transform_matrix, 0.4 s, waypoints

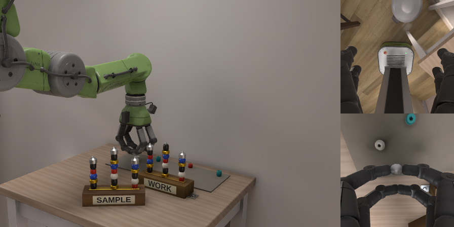R 428 -479 870, 0 0 -100, -72 -69 0, 13, tips 18 -15 130, 18 14 130, -18 6 131, -18 -5 131. L 460 -10 987, 0 0 -100, 0 -100 0, 126, tips 18 74 147, 18 -74 147, -18 -74 147, -18 74 147. Base. Camera -658 -377 1253, 96 -18 -23, -18 -98 3
right matrix: 0.691 -0.723 0.003 0.428 -0.723 -0.691 -0.001 -0.479 0.003 -0.001 -1.000 0.870; gripper: 0.013; thumb: 0.018 -0.015 0.130; index: 0.018 0.014 0.130; middle: -0.018 0.006 0.131; ring: -0.018 -0.005 0.131
left matrix: 1.000 0.000 -0.003 0.460 0.000 -1.000 0.002 -0.010 -0.003 -0.002 -1.000 0.987; gripper: 0.126; thumb: 0.018 0.074 0.147; index: 0.018 -0.074 0.147; middle: -0.018 -0.074 0.147; ring: -0.018 0.074 0.147
base: 0.000 0.000 0.000

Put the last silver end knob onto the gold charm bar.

right matrix: 0.605 -0.796 0.000 0.350 -0.796 -0.605 -0.001 -0.502 0.001 0.001 -1.000 0.948; gripper: 0.000; thumb: 0.018 -0.009 0.127; index: 0.018 0.006 0.126; middle: -0.018 -0.002 0.126; ring: -0.018 0.004 0.126
left matrix: 1.000 0.000 -0.001 0.459 0.000 -1.000 0.002 -0.010 -0.001 -0.002 -1.000 0.987
